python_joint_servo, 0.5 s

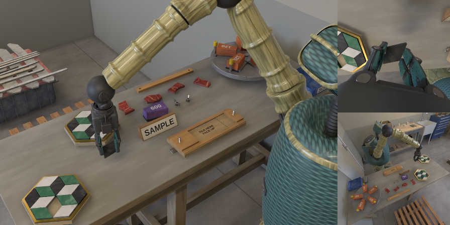R joints 150 7 22 102 -21 -54 99, 724 -92 124, -1 0 -100, -94 -33 0, 42. Torso joints 484. Base. Camera 438 875 1039, 6 -78 -62, -100 -8 0
arm.servo_j([2.611, 0.131, 0.381, 1.772, -0.367, -0.944, 1.735])
arm.gripper.move(0.042)
torso.move(0.484)
base.move(0.000, 0.000, 0.000)

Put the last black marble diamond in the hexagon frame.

arm.servo_j([2.571, 0.105, 0.406, 1.719, -0.365, -0.956, 1.704])
arm.gripper.move(0.037)
